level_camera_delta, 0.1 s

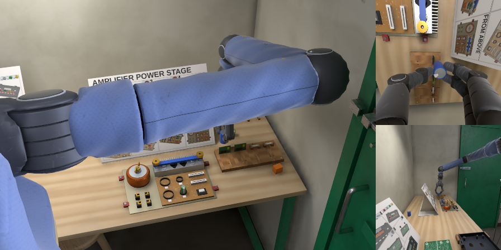R 123 1079 1211, 0 100 9, -19 -9 98, 19, tips 0 -21 176, 15 21 178, -15 20 177. Base. Camera 1180, 0 65 76, 100 1 0

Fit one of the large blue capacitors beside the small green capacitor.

R453491451500512501485t500513495i500488496m500491497 B500500500
